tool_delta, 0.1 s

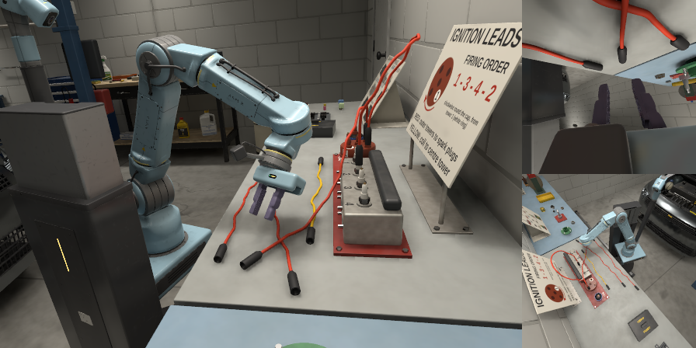R -37 323 629, -44 77 -47, 73 -1 -69, 30. Base. Camera 409, -3 37 93, 100 9 0

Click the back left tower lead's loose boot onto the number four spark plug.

R496504520499496498500 B500500500
